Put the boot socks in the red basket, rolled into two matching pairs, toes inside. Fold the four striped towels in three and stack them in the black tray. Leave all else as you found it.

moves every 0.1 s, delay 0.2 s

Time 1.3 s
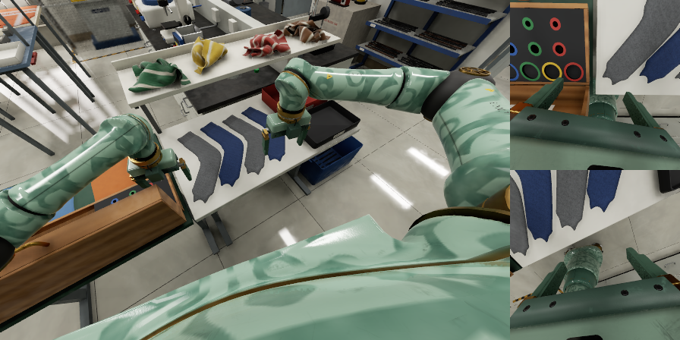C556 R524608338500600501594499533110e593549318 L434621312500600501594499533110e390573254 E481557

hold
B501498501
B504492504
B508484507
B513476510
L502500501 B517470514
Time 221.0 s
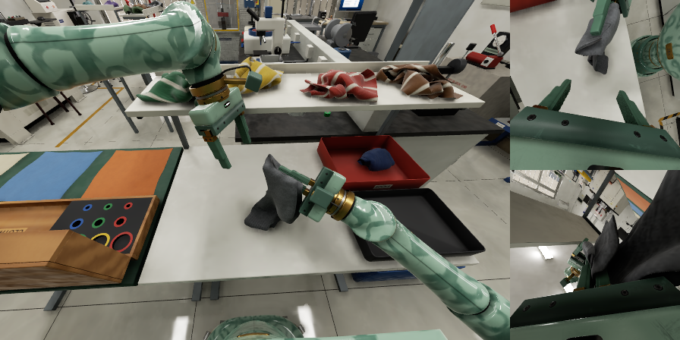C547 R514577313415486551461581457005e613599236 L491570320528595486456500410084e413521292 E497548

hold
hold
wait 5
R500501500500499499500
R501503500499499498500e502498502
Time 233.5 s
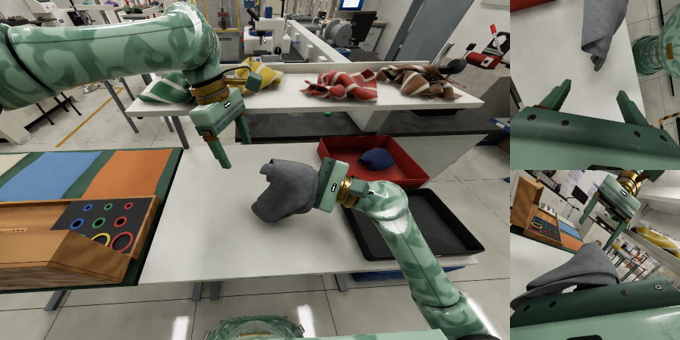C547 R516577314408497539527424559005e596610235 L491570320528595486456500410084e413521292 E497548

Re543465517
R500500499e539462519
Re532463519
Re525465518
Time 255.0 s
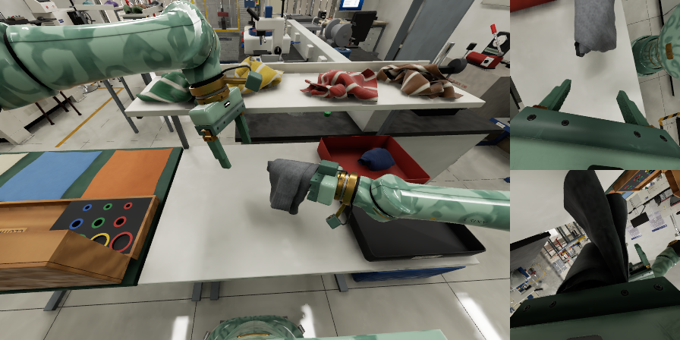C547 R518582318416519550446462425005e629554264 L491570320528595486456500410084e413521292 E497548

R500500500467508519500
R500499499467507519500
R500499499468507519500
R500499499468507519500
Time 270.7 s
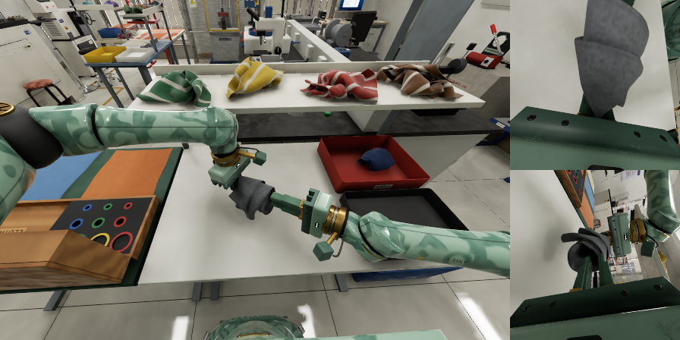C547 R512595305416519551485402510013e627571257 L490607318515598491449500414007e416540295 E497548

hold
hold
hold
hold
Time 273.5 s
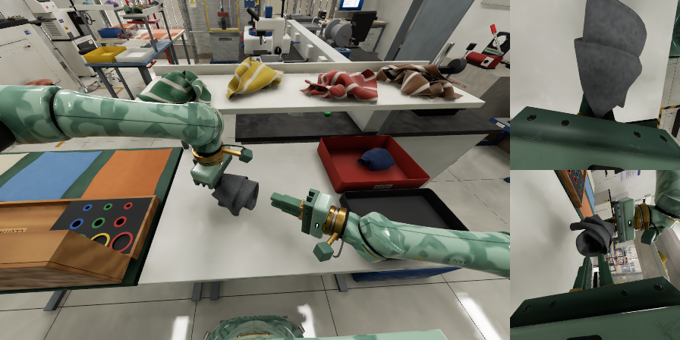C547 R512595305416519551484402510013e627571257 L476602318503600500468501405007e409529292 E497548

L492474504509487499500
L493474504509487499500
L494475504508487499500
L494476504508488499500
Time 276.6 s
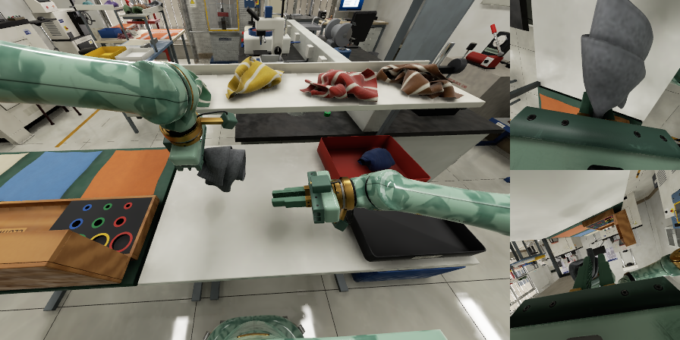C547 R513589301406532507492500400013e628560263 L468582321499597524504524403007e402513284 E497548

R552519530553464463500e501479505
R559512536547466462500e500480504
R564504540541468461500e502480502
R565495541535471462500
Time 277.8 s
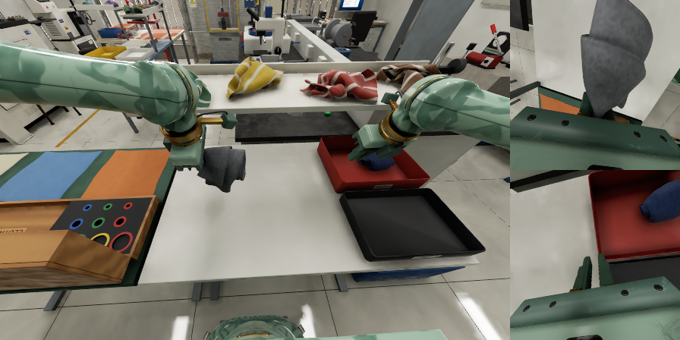C547 R575587336495593537599501513013e629541265 L468582321499597524504524403007e402513284 E497548

hold
hold
hold
hold
hold
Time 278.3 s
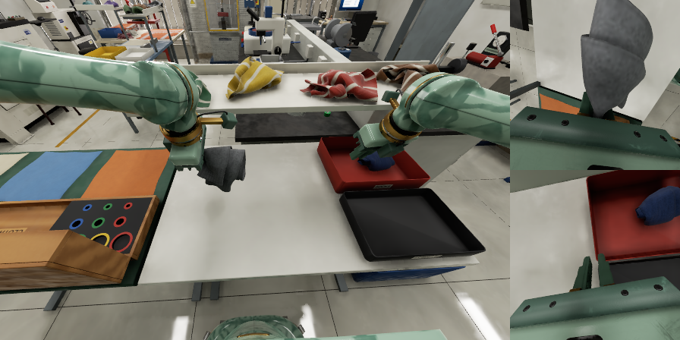C547 R575587336495593537599500513013e629541266 L468582321499597524504524403007e402513284 E497548

hold
hold
B500499500
B500497500
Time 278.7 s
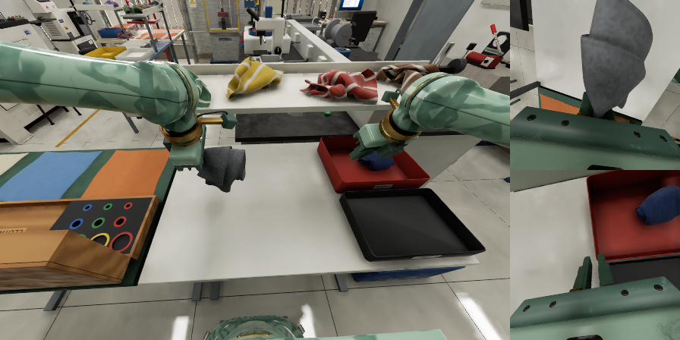C547 R575587336495593537599500513013e629541266 L468582321499597524504524403007e402513284 E497548

B500495500
B500494500
B500493500
B500492500
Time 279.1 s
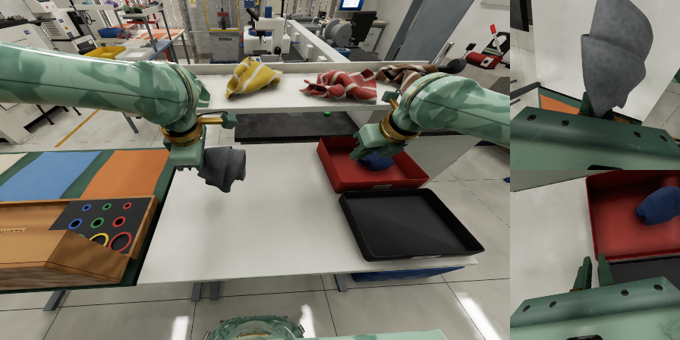C547 R575587336495593537599500513013e629541266 L468582321499597524504524403007e402513284 E497548

B500491500
B500490500
B500490500
B500490500
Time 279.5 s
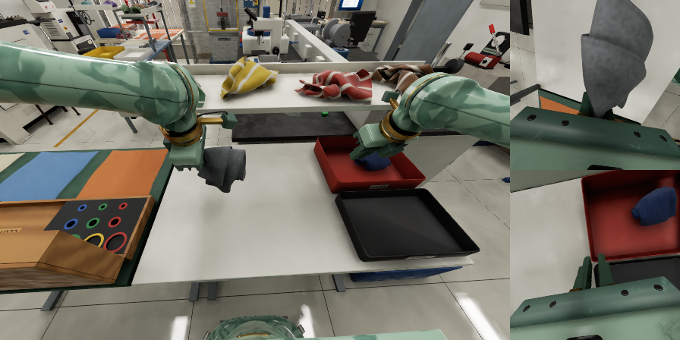C547 R575587336495593537599500513013e629541266 L468582321499597524504524403007e402513284 E497548

B500490500
B500489500
B500489500
B500490500
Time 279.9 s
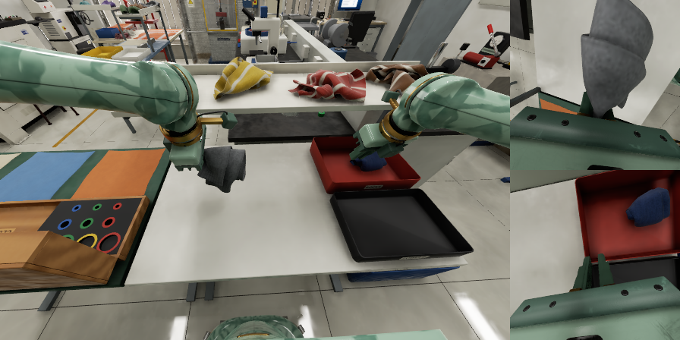C547 R575587336495593537599500513013e629541266 L468582321499597524504524403007e402513284 E497548

B500491500
B500492500
B500493500
B500494500
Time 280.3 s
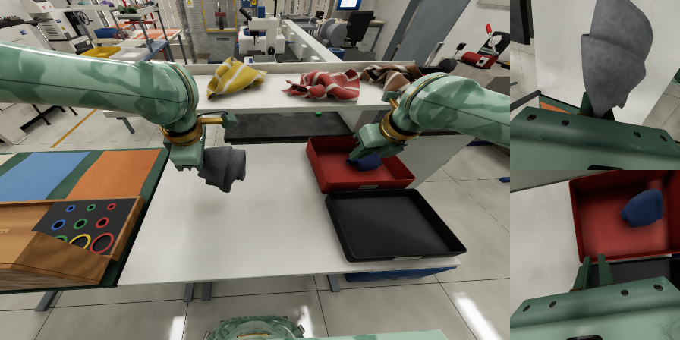C547 R575587336495593537599500513013e629541266 L468582321499597524504524403007e402513284 E497548

B500495500
B500497500
hold
B500499500
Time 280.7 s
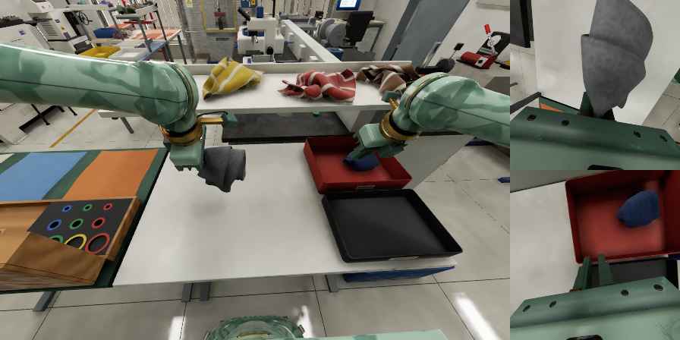C547 R575587336495593537599500513013e629541266 L468582321499597524504524403007e402513284 E497548

B500498500
B499497500
B499496500
B500495500
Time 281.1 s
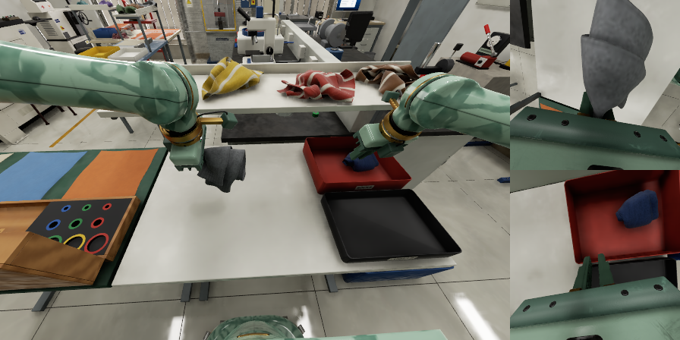C547 R575587336495593537599500513013e629541266 L468582321499597524504524403007e402513284 E497548

B500494501
B500492501
B500491500
B500490500
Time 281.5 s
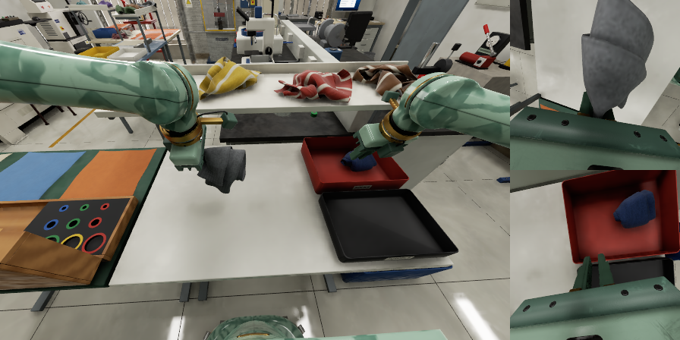C547 R575587336495593537599500513013e629541266 L468582321499597524504524403007e402513284 E497548

B500490500
B500490500
B500490500
B500489500
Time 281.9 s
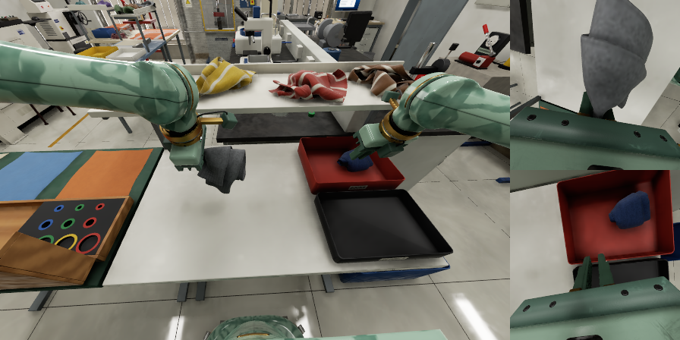C547 R575587336495593537599500513013e629541266 L468582321499597524504524403007e402513284 E497548

B500489500
B500490500
B500491500
B500492500
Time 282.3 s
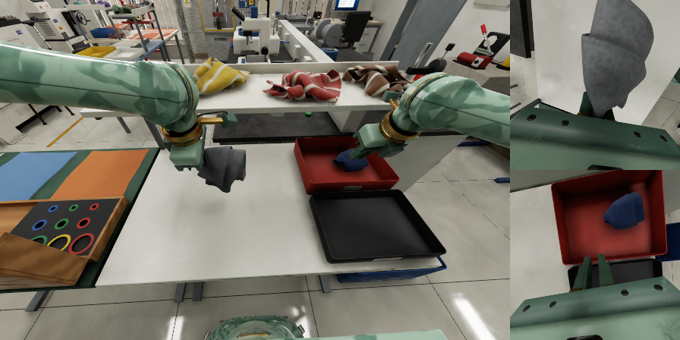C547 R575587336495593537599500513013e629541266 L468582321499597524504524403007e402513284 E497548

B500492500
B500493500
B500495500
B500497500
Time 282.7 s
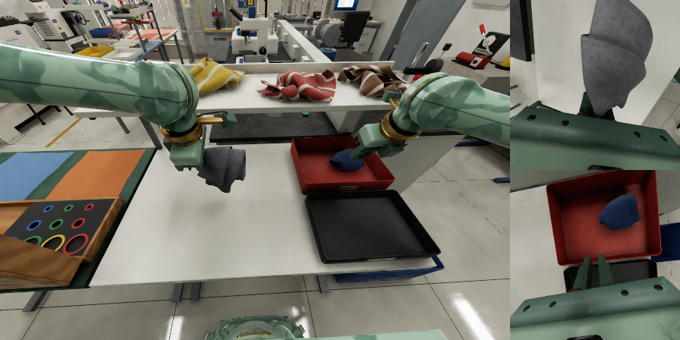C547 R575587336495593537599500513013e629541266 L468582321499597524504524403007e402513284 E497548

B500498500
hold
B500499500
B500498500
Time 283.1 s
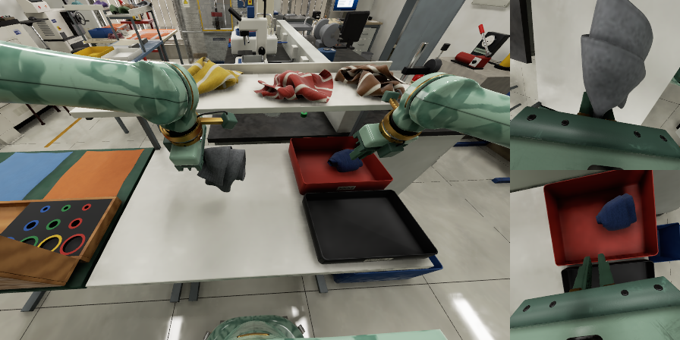C547 R575587336495593537599500513013e629541266 L468582321499597524504524403007e402513284 E497548

B500496500
B500495500
B500493500
B500492500
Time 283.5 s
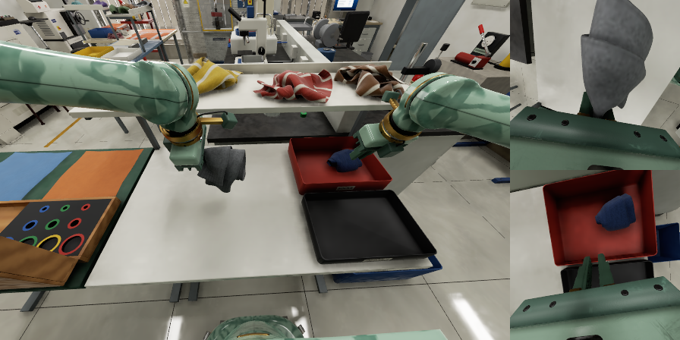C547 R575587336495593537599500513013e629541266 L468582321499597524504524403007e402513284 E497548

B500491500
B500491500
B500490500
B500490500
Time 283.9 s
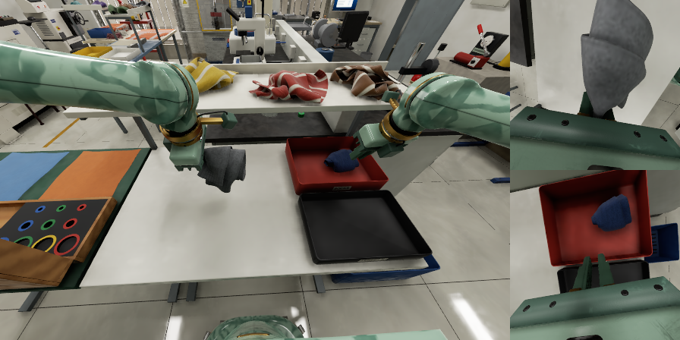C547 R575587336495593537599500513013e629541266 L468582321499597524504524403007e402513284 E497548

B500490500
B500489500
B500489500
B500490501
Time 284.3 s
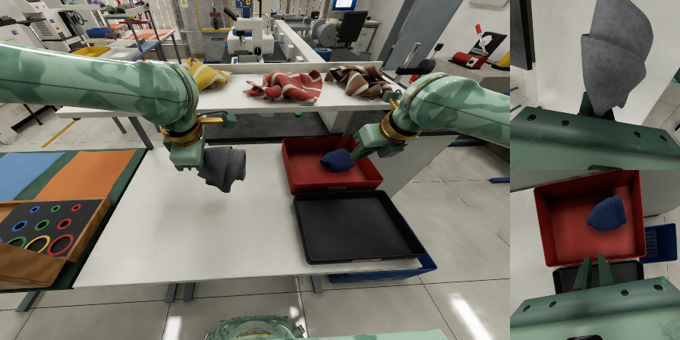C547 R575587336495593537599500513013e629541266 L468582321499597524504524403007e402513284 E497548

B499491500
B499492500
B500493500
B500494500
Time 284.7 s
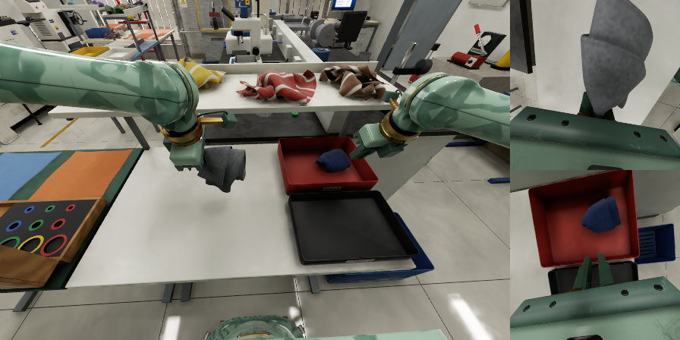C547 R575587336495593537599500513013e629541266 L468582321499597524504524403007e402513283 E497548

B500495500
B500496500
hold
B500499500
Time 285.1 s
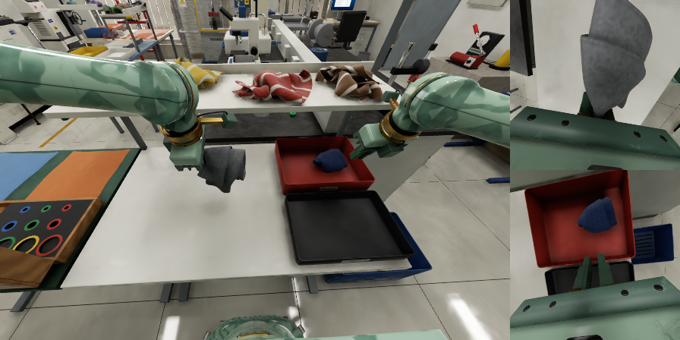C547 R575587336495593537599500513013e629541266 L468582321499597524504524403007e402513283 E497548

B500499500
B500497500
B500496500
B500495500
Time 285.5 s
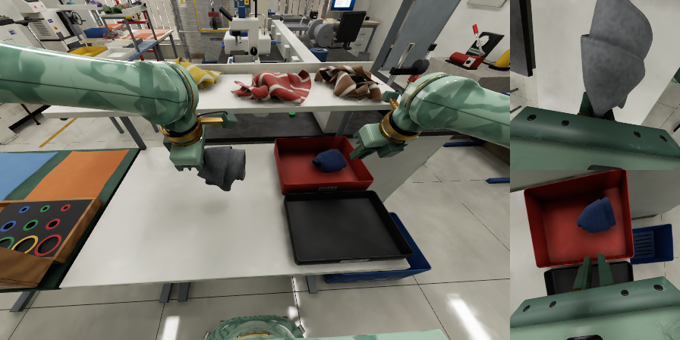C547 R575587336495593537599500513013e629541266 L468582321499597524504524403007e402513284 E497548

B500494500
B500492500
B500491500
B500490500
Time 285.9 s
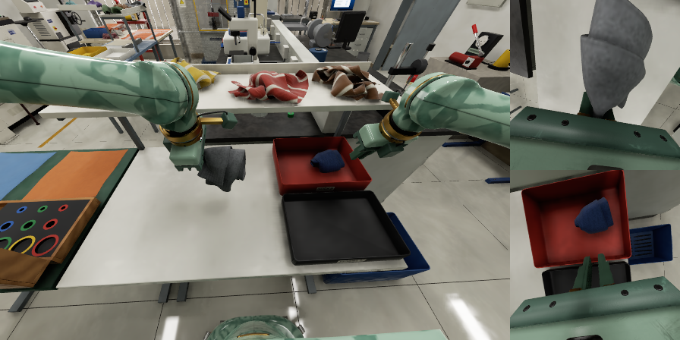C547 R575587336495593537599500513013e629541266 L468582321499597524504524403007e402513284 E497548

B500490500
B500490500
B500490500
B500489501
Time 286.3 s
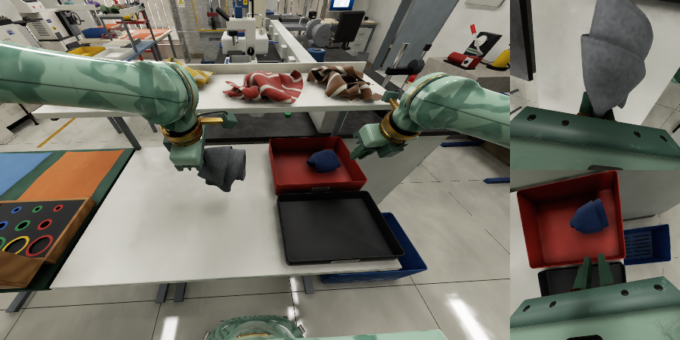C547 R575587336495593537599500513013e629541266 L468582321499597524504524403007e402513284 E497548

B500489501
B500490500
B500491499
B500492500
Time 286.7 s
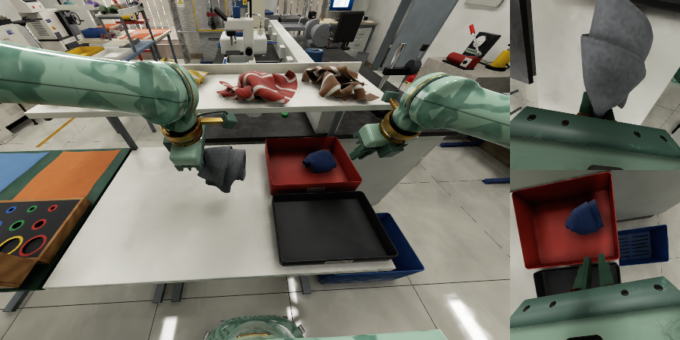C547 R575587336495593537599500513013e629541266 L468582321499597524504524403007e402513284 E497548

B500493500
B500494500
B500495500
B500496500
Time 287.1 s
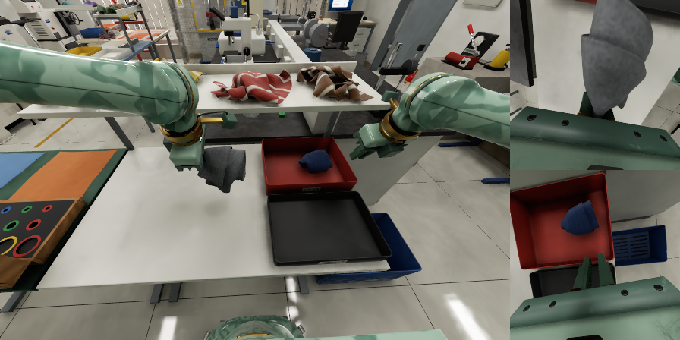C547 R575587336495593537599500513013e629541266 L468582321499597524504524403007e402513284 E497548

hold
hold
B500498500
B500495500
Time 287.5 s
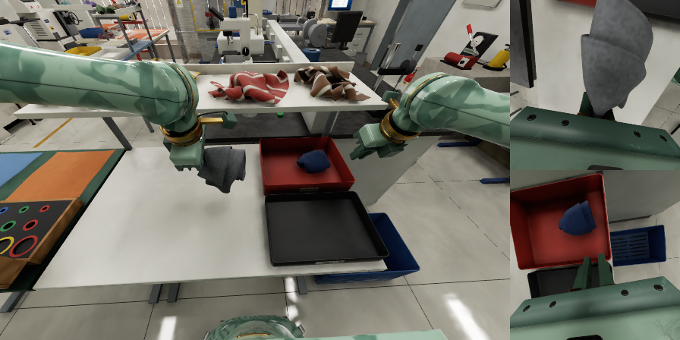C547 R575587336495593537599500513013e629541266 L468582321499597524504524403007e402513284 E497548

B500493500
B500491500
B500491500
B500492501
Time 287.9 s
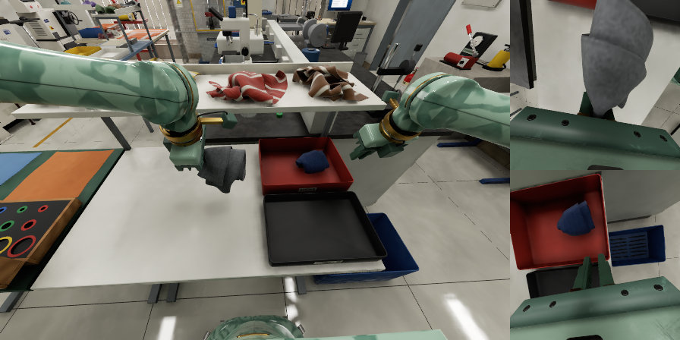C547 R575587336495593537599500513013e629541266 L468582321499597524504524403007e402513284 E497548

B500493500
hold
hold
hold
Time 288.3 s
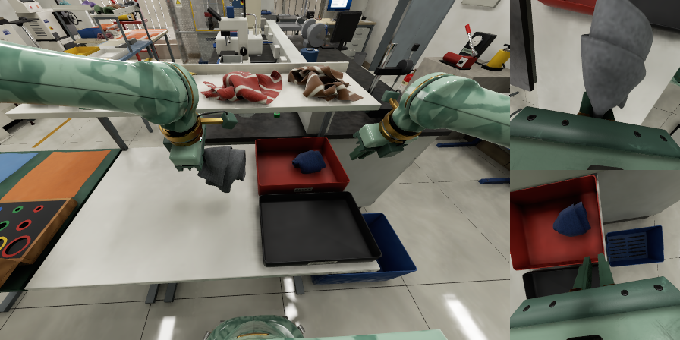C547 R575587336495593537599500513013e629541266 L468582321499597524504524403007e402513284 E497548

hold
hold
hold
hold
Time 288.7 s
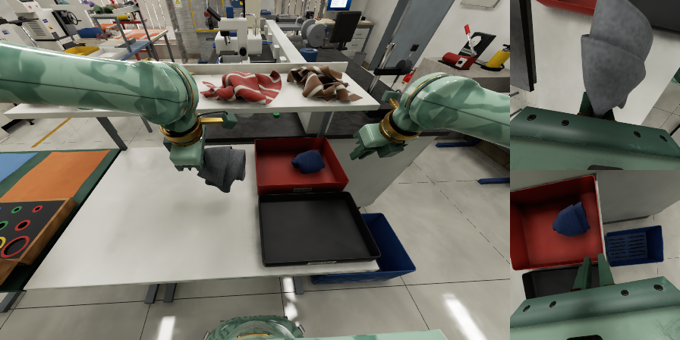C547 R575587336495593537599500513013e629541266 L468582321499597524504524403007e402513284 E497548

hold
hold
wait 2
L504500501502500500500
L510501502504499500500
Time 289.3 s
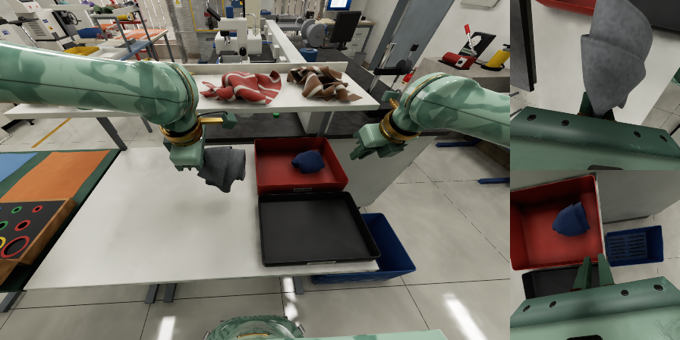C547 R575587336495593537599500513013e629541266 L468582321499597524504524403007e402513284 E497548

L518503505508499500500
L525504507512499501500
L530505509513499501500
L532505509514499501500
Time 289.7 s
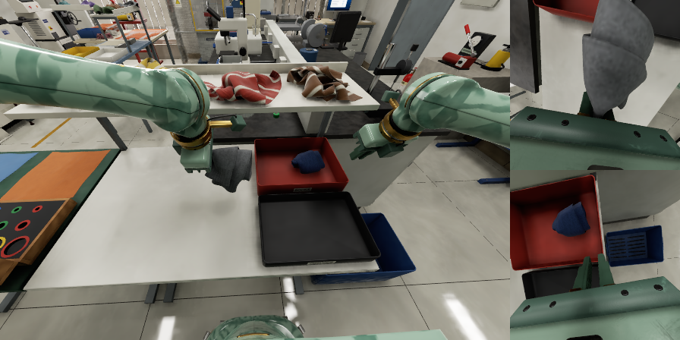C547 R575587336495593537599500513013e629541266 L473583323498595532505532405007e405513285 E497548

L531505509514499500500
L531504509515499500500
L531504509514498501500
L531504508514498501500
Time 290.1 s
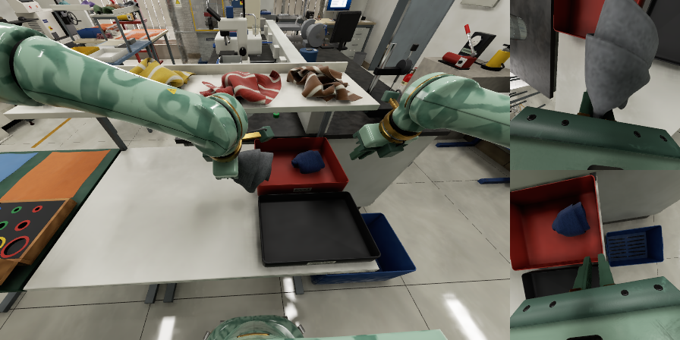C547 R575587336495593537599500513013e629541266 L486585326496587550506550414007e419512291 E497548

L529504509514499501500
L527504511514499500500
L523506515512499500500
L518508518508499501500
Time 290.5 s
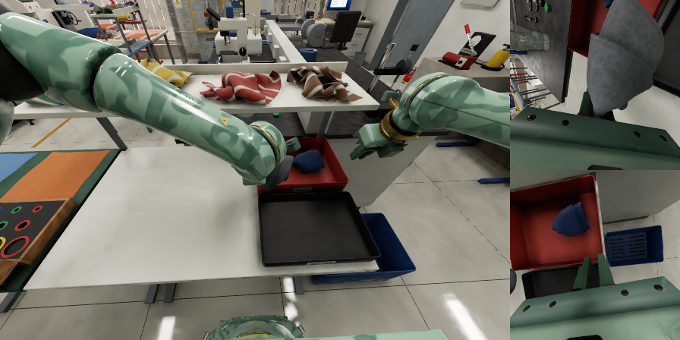C547 R575587336495593537599500513013e629541266 L500588331493573568507568427007e440513294 E497548

L513509521506499501500
L511509523506498500500
L510509524506498500500
L509509524506499501500
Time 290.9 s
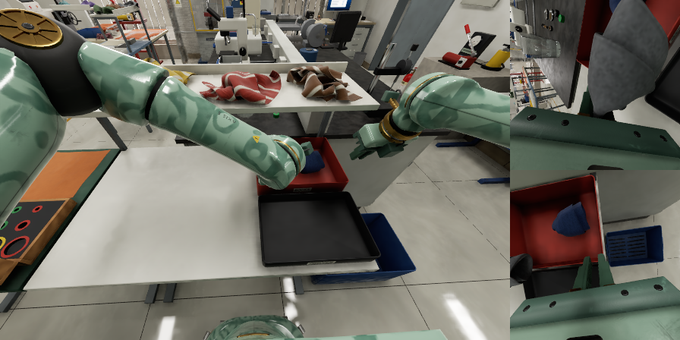C547 R575587336495593537599500513013e629541266 L506591339491567574508575434007e448518295 E497548

L509509523506499501500
L509508523506499501500e510524503
L506508522504499500500e504527504
L502509521503499500500
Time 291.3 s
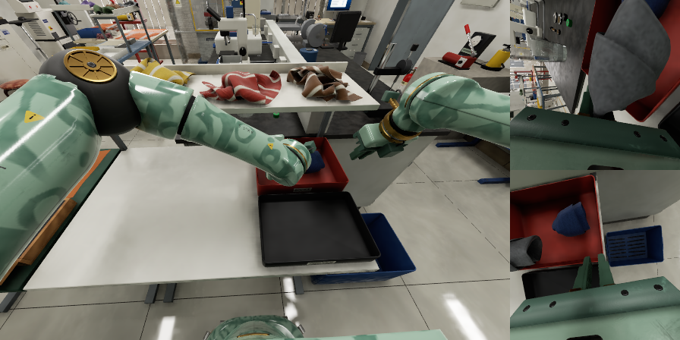C547 R575587336495593537599500513013e629541266 L512595350488559580508581442007e455528297 E497548

L500508520
L499508519
L499508519
L498507519
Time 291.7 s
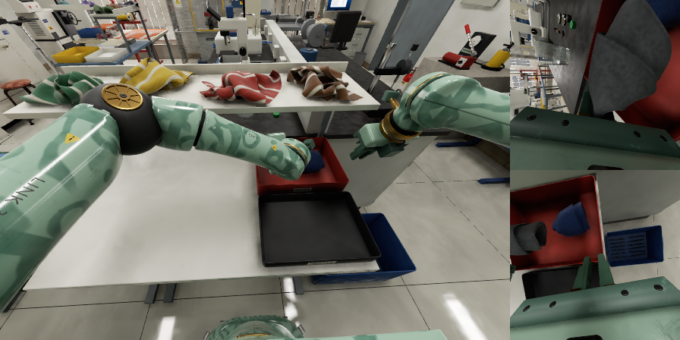C547 R575587336495593537599500513013e629541266 L512599359487557581509582444007e457535297 E497548

L499507519501500500500e502517500
L499507519e500519499
L498508518e502518499
L498507518501501500500
